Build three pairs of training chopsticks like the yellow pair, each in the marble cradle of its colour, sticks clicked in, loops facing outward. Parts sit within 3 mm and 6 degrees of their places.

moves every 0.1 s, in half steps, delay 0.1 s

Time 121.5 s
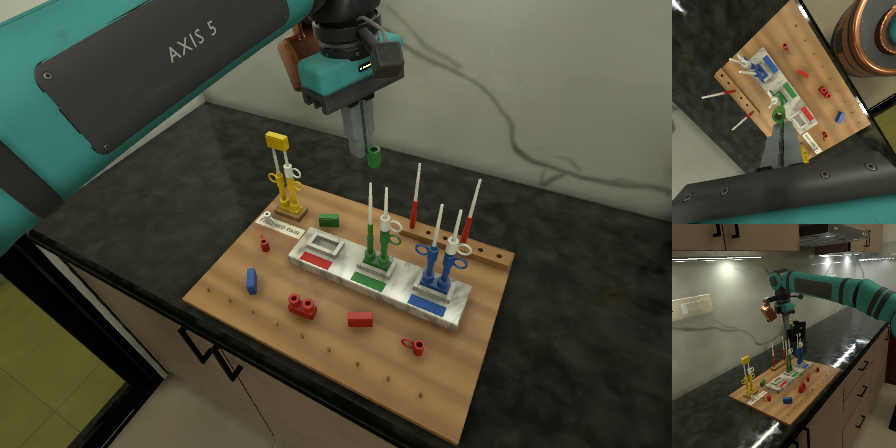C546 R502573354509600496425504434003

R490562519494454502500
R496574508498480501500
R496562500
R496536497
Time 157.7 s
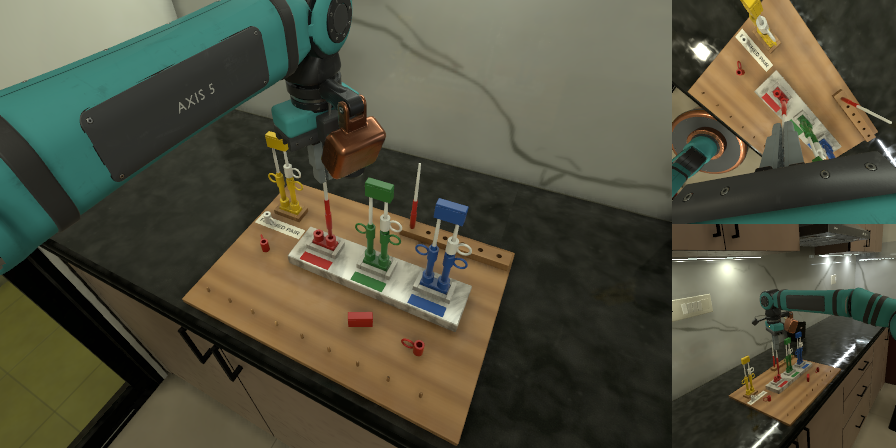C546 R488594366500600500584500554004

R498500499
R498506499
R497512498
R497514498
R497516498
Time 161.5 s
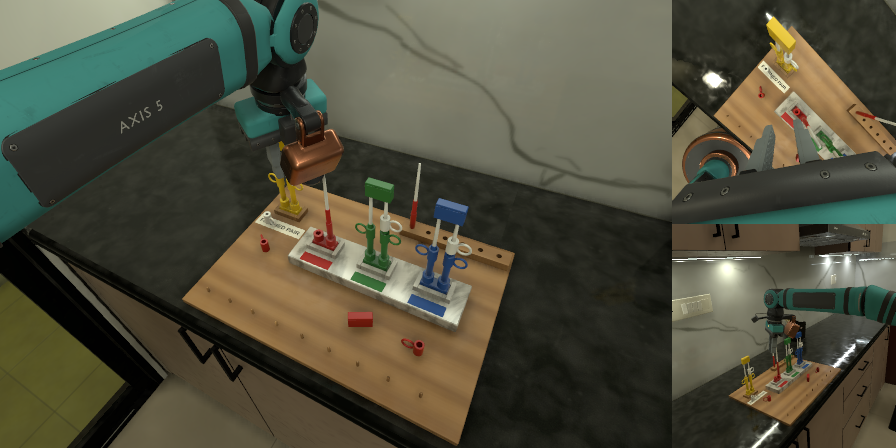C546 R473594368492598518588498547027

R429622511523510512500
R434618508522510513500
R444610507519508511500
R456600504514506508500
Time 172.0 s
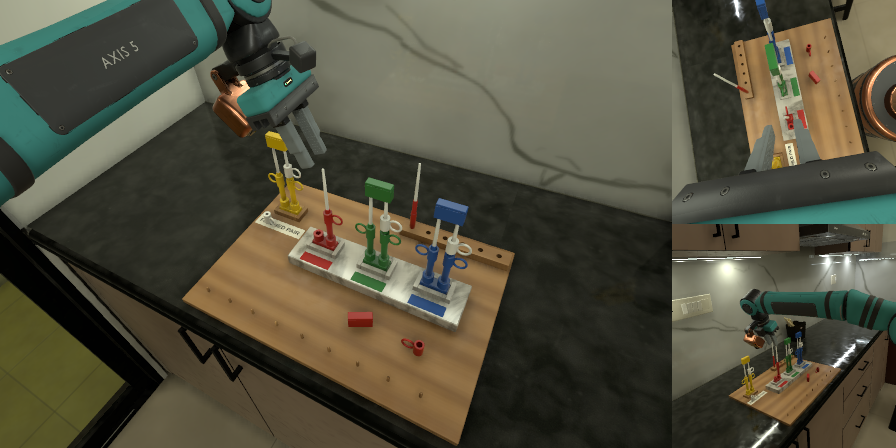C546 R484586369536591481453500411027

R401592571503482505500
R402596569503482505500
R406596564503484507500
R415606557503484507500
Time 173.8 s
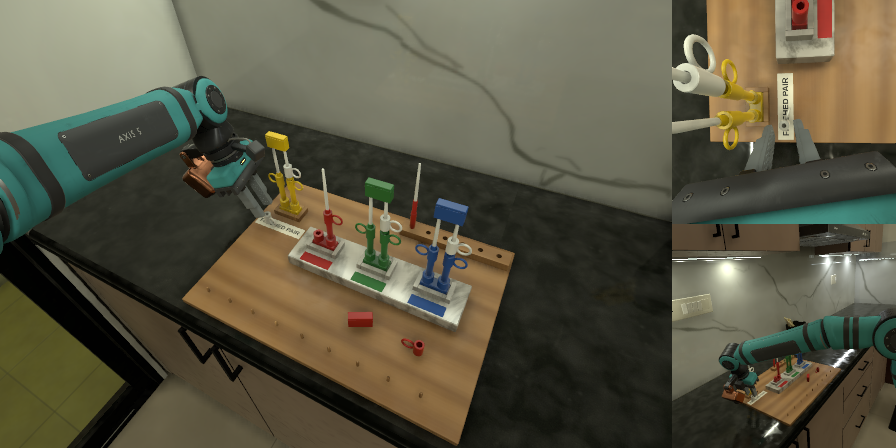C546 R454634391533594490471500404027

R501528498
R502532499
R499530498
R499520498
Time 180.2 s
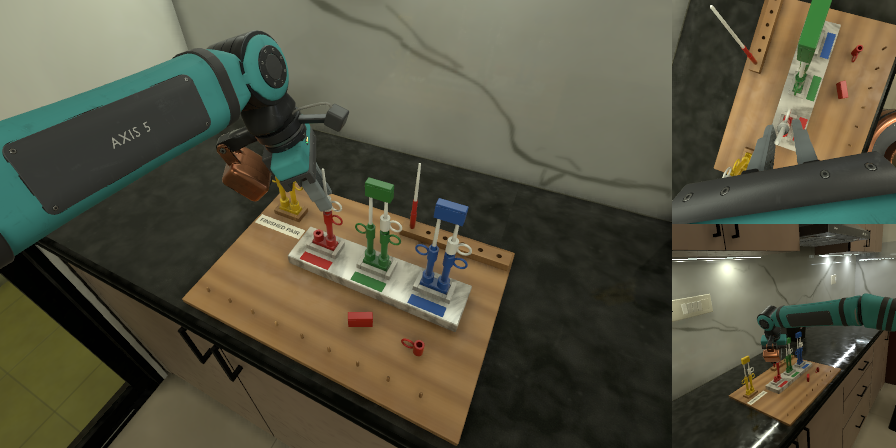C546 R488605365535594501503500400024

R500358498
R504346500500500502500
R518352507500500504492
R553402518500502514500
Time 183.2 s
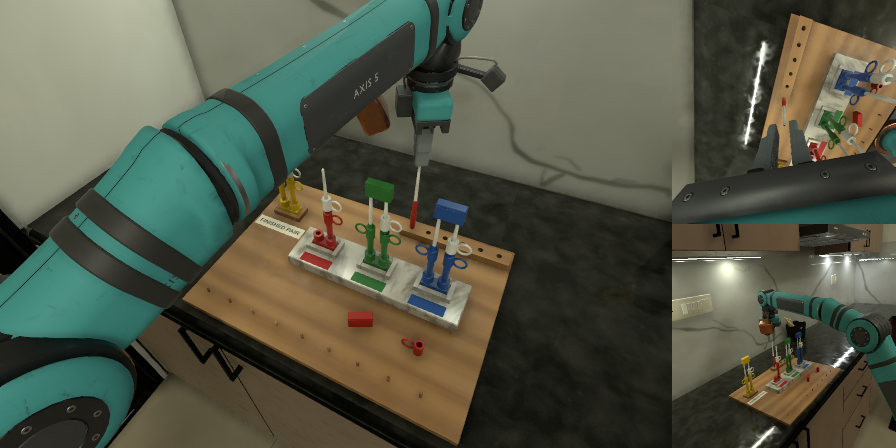C546 R527598379500600500500500400016

R496544498
R496546498
R496540498
R498528498
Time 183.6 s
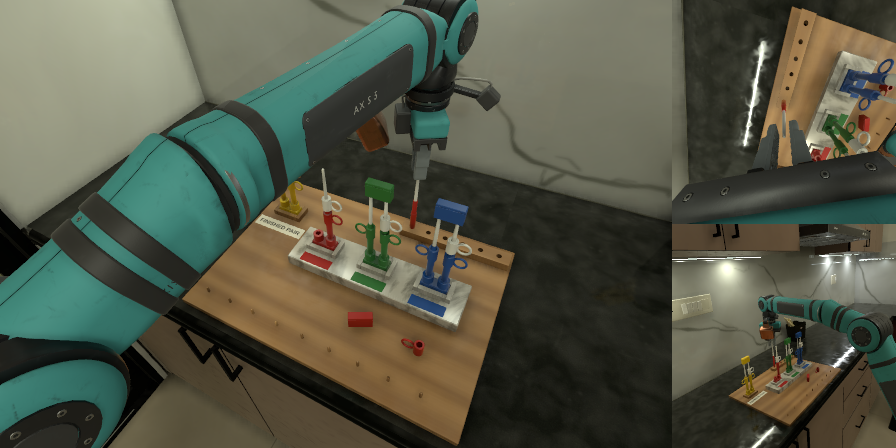C546 R527605379500600500500500400016

R498518498
hold
hold
hold
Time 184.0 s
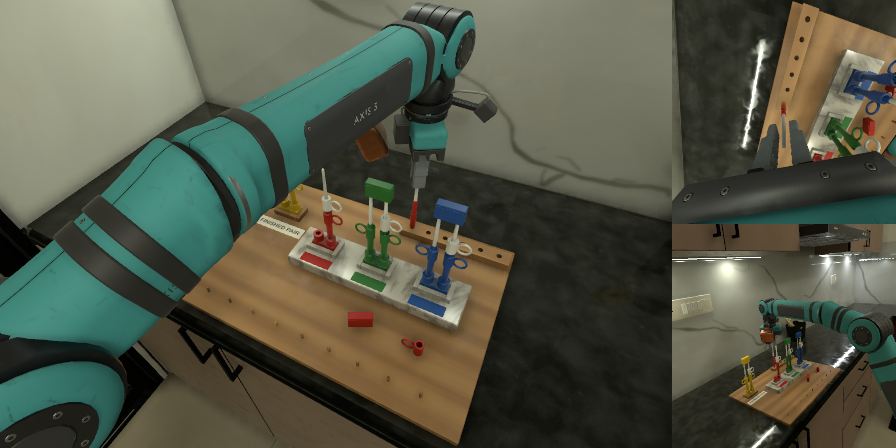C546 R527610379500600500500500400016

R498496498502500500484
hold
hold
hold
hold
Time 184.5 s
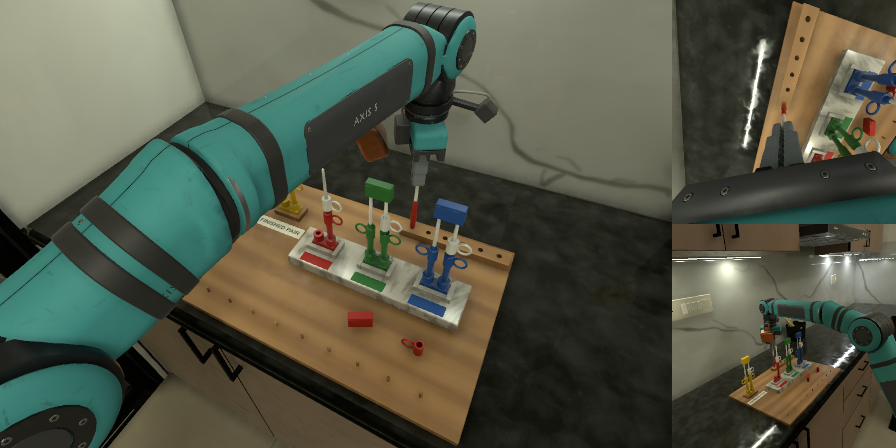C546 R527610379500600500500500400003

hold
R498490498
R496480500
R496452500
R490428504
R470406512
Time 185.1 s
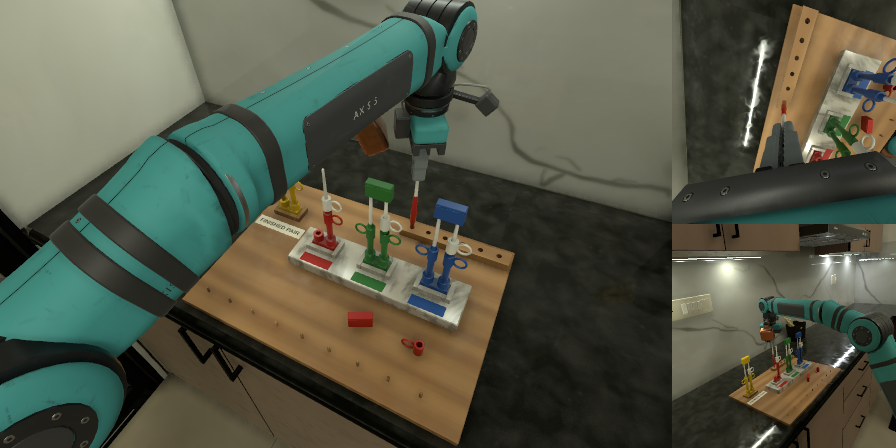C546 R527605379500600500500500400003

R444400524
R412410530
R388426528
R374440510
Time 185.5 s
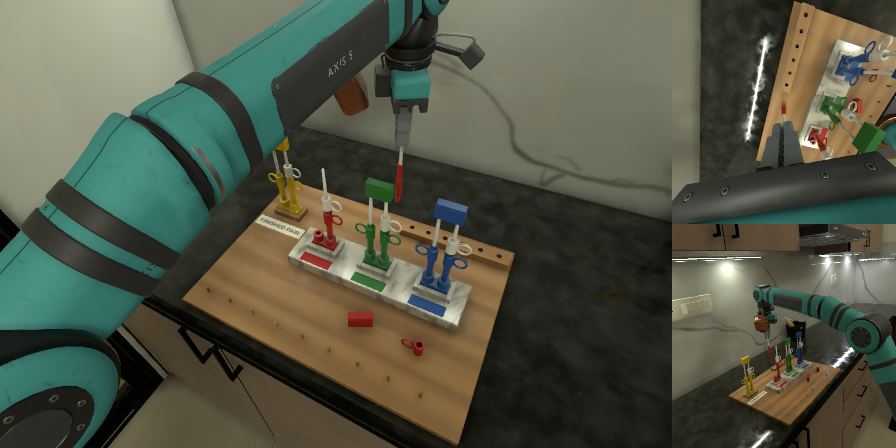C546 R517590383500600500500500400003

R370446488
R376446462500500500500
R384452444
R398476428
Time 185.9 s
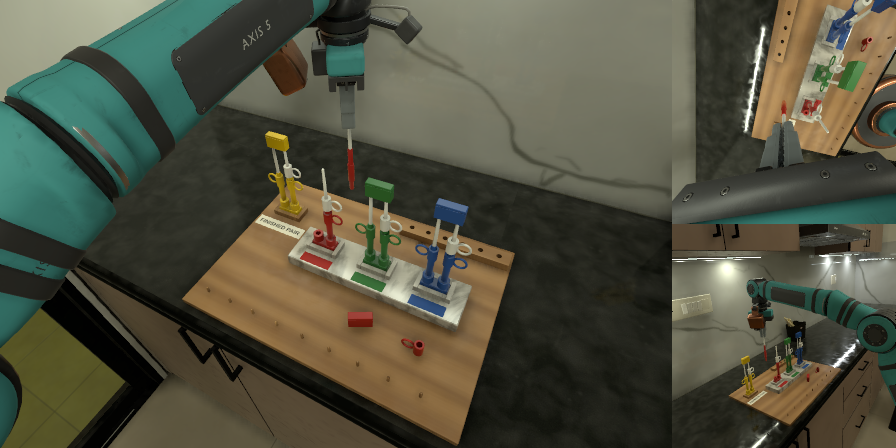C546 R496581381500600500500500400003

R418508420
R446548438
R472572462
R490576488
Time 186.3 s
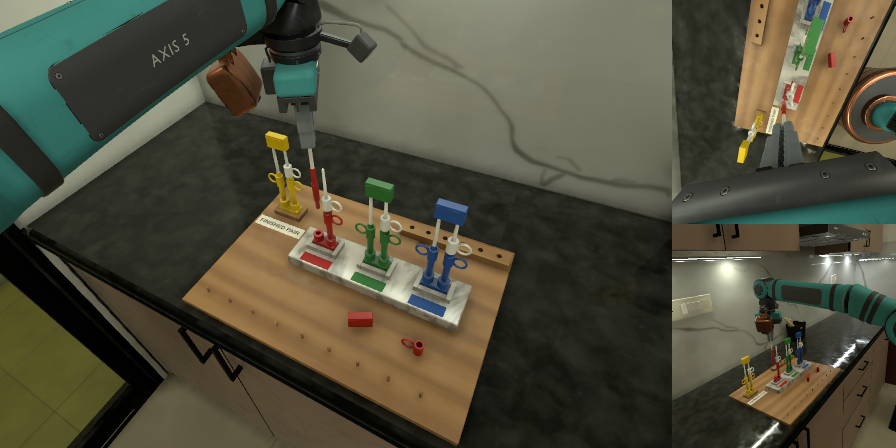C546 R483583369500600500500500400003

R498560496
R498534496
R498514496
R498504498
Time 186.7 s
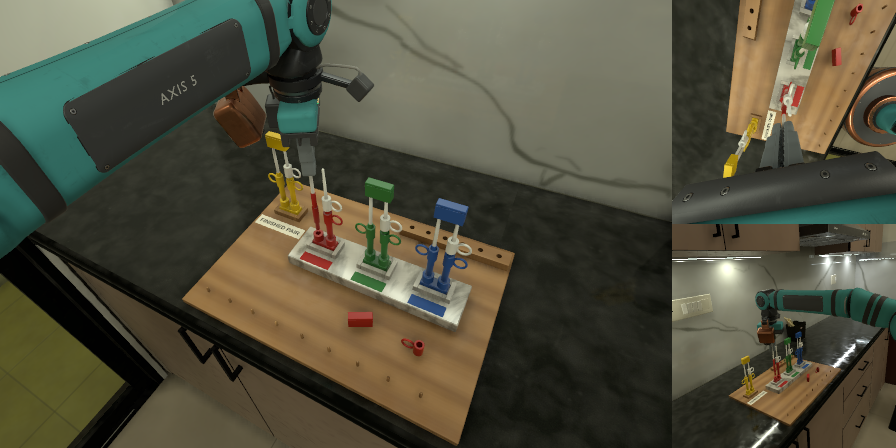C546 R482594369500600500500500400003

hold
hold
hold
R496500498
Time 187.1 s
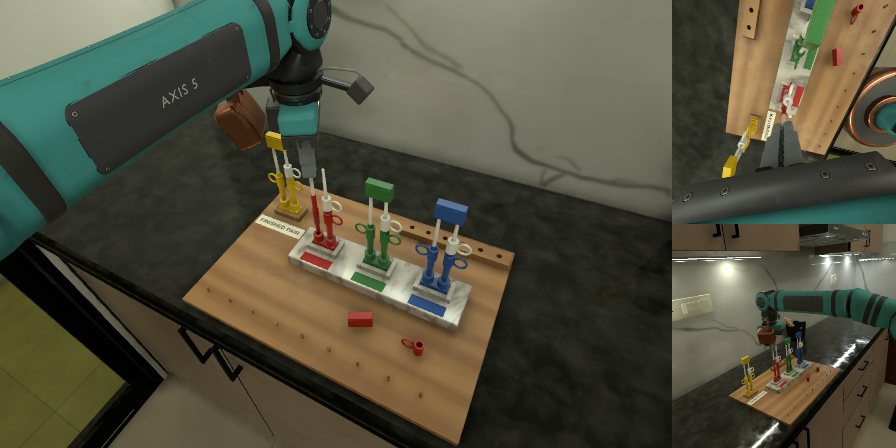C546 R482594369500600500500500400004

R496506498
R496512498
R498516498
R498518498
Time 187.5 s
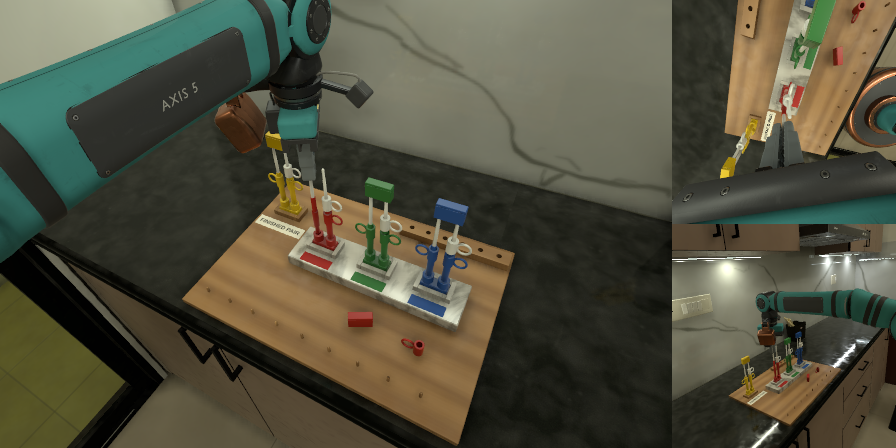C546 R482595369500600500500500400004

R498520498
R498522498
R498526500
R498524500
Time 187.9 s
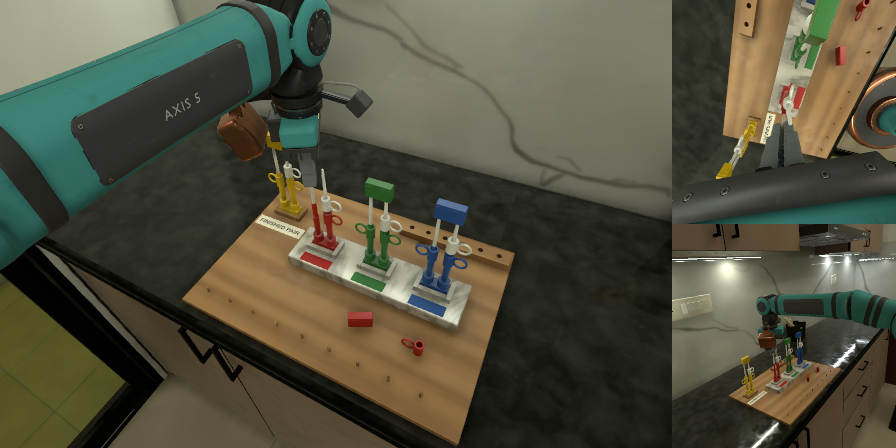C546 R482599368500600500500500400004

R498522500
R498512500
R498504500
R498500500
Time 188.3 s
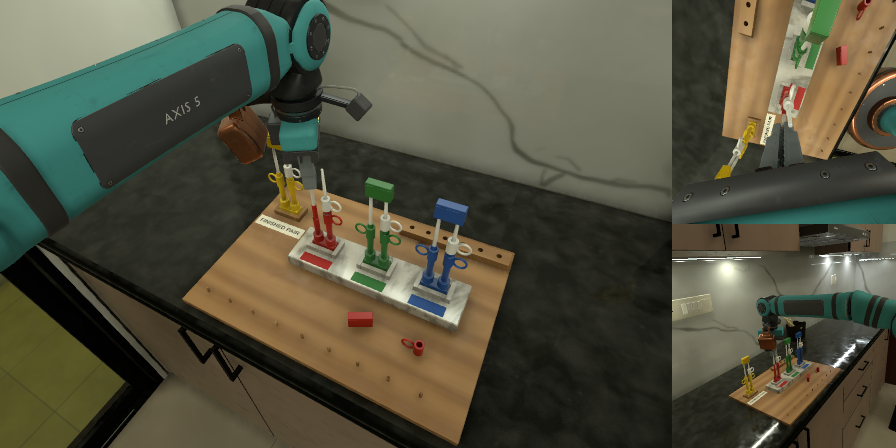C546 R482600368501600500500500400004

R498498498
R498496498
hold
hold
R498496498500500502510
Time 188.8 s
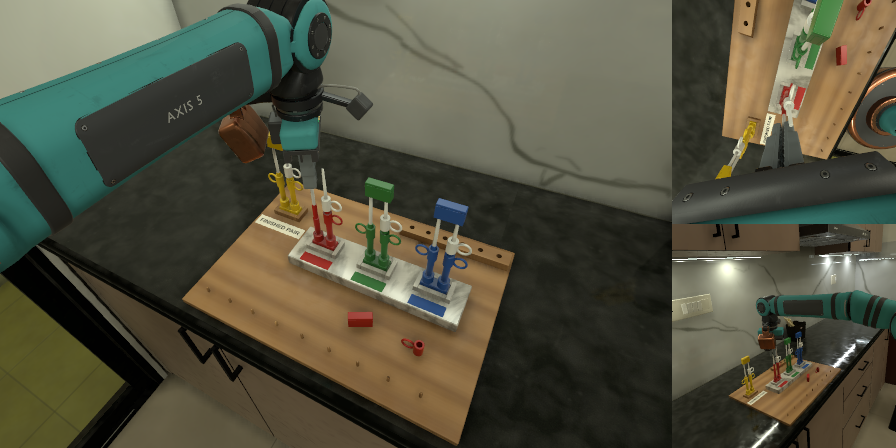C546 R482600369500600500500500400004

hold
hold
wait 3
R498490498
R498480498
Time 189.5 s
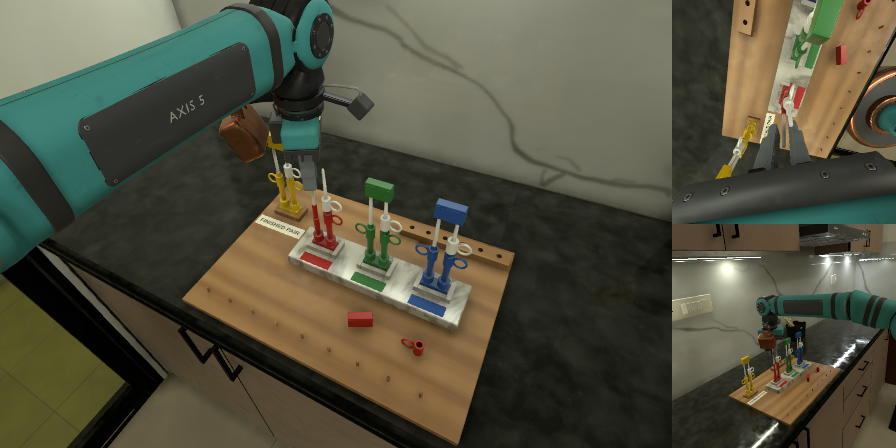C546 R482600369499600500500500400014

R498450498
R498420498
R498386498
R502374492500500498500
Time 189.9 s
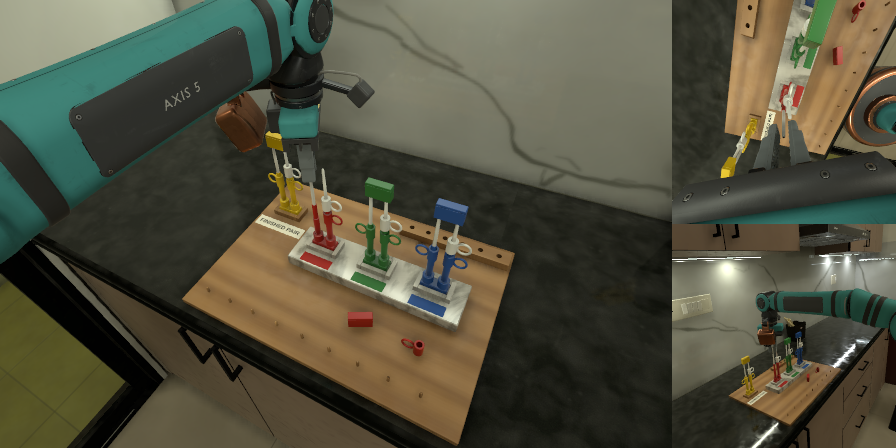C546 R482593369499600500500500400014

R518402468500508498500
R538450442498516496503
R553516418498524496500
R561562410498526494500
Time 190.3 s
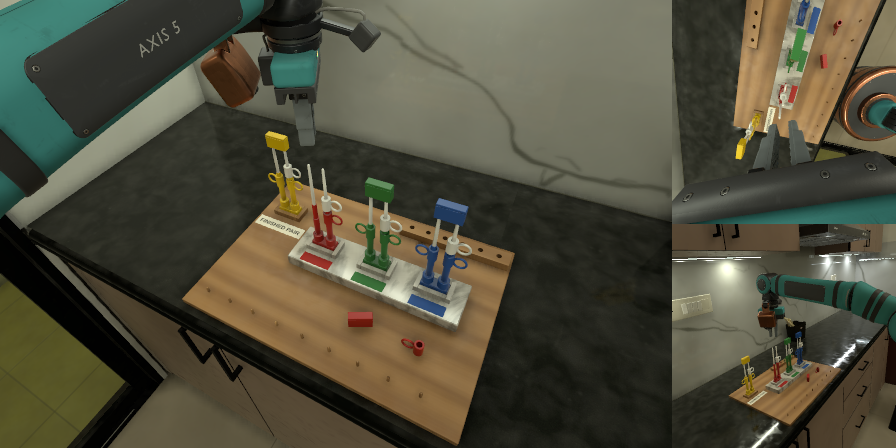C546 R485576365500600500496500400017

R561590407498526494500
R562598406497526492500
R562600405497526492500
R561600407498528492500
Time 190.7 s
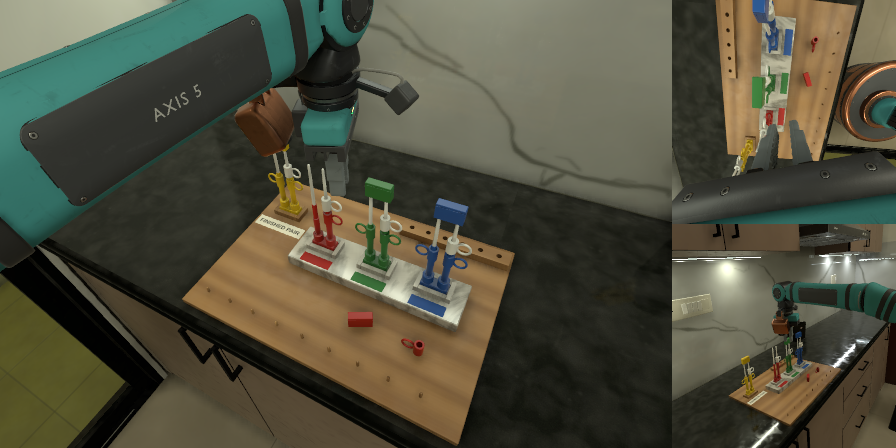C546 R496589349503600498481499402017

R562598407499528494500
R562598408498528494500
R559600411498526494500
R554602416499522492500
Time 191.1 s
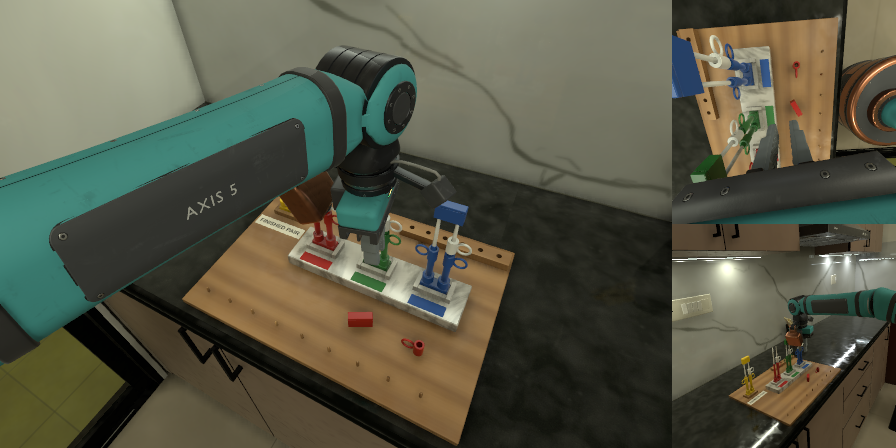C546 R506605335506600497467499406017

R542602435500518494500
R527598454500512496500
R513582476
R505564488
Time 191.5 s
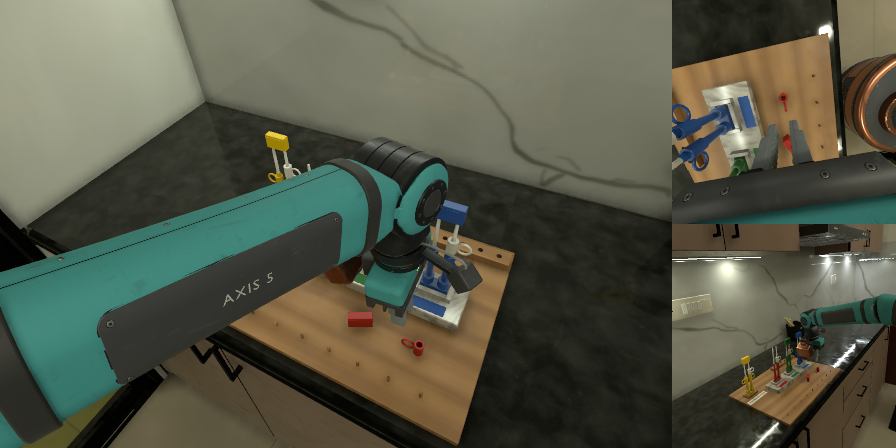C546 R515625321509600495454500411017

R500536496
R499518498
hold
hold
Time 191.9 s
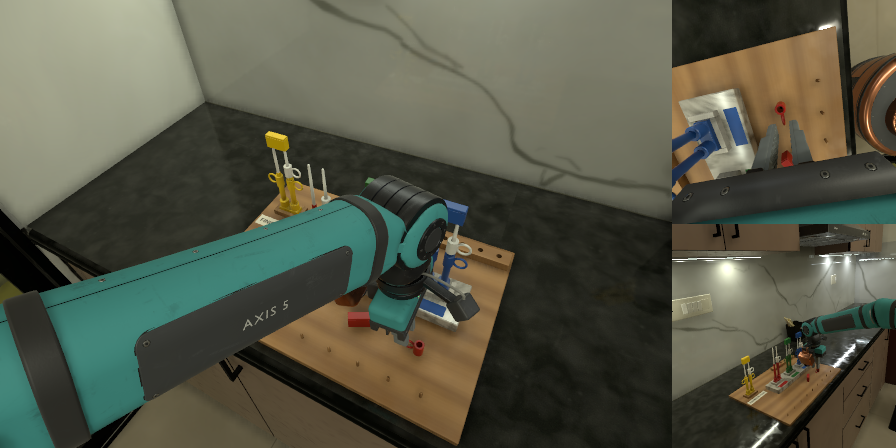C546 R516634320509599495453500412017

hold
R499506498500502500500
R499514498
R499526498
R499530498
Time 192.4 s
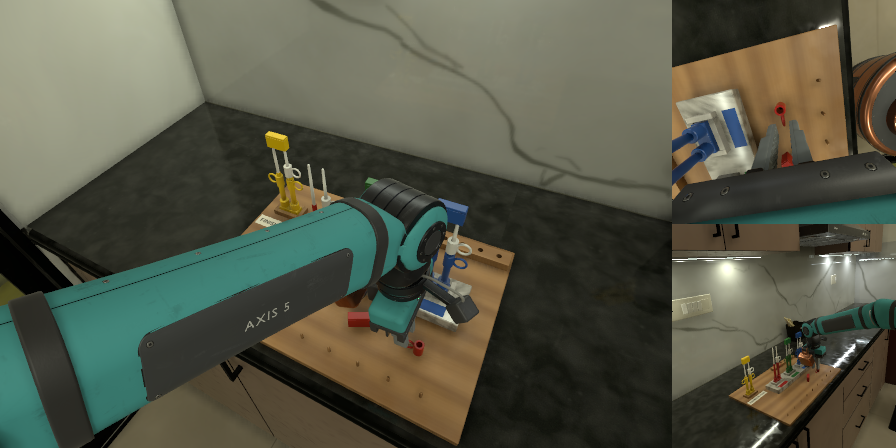C546 R516635320509599495453500412017

R496528497
R496522497
hold
hold
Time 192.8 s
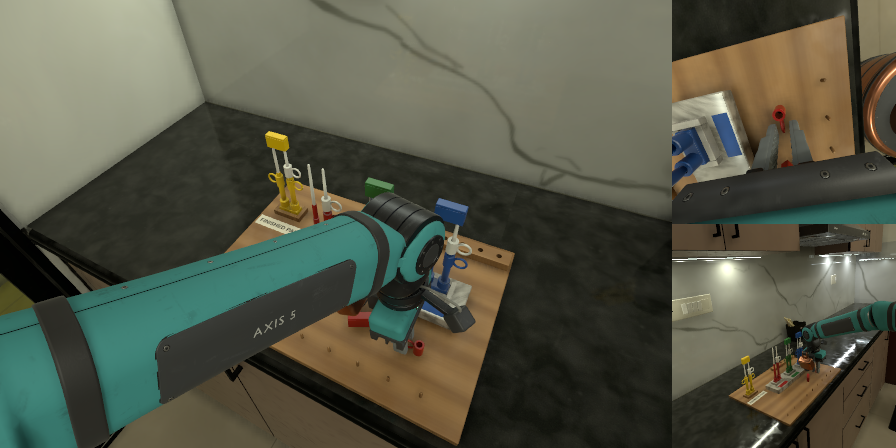C546 R516640320509599495453500412017

R499498498
R499498498500500500483
hold
hold
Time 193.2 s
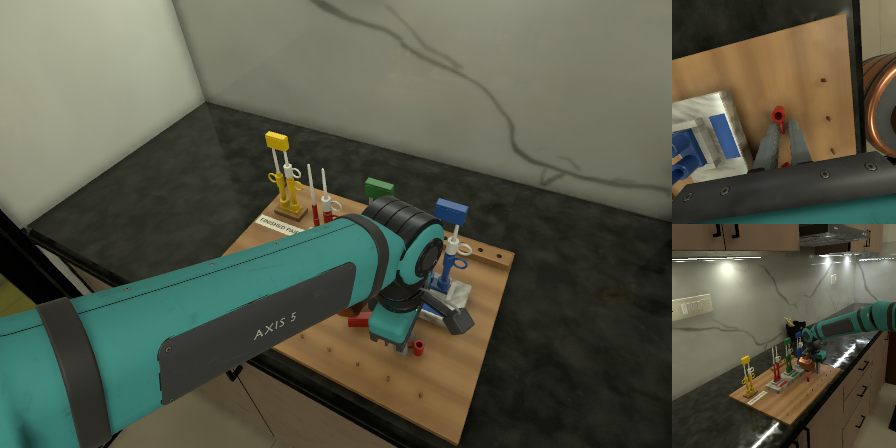C546 R516641320509599495453500412004

hold
hold
hold
R497490499
R497480499
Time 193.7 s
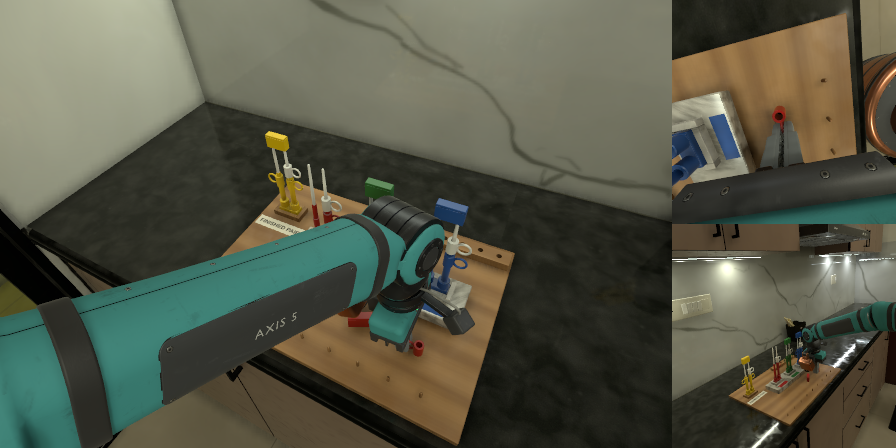C546 R516641320509599495453500412003

R495450503
R491422509
R479394525
R465380541
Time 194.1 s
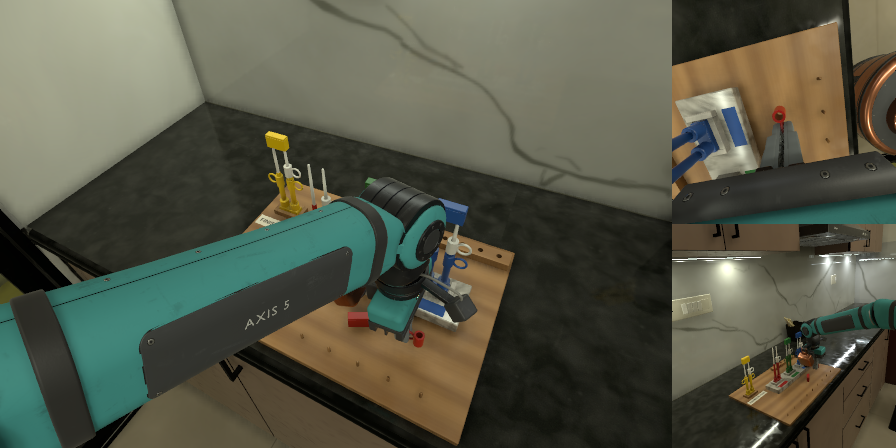C546 R516633321509599495453500412003

R452376558
R444378569
R441382575
R438384579
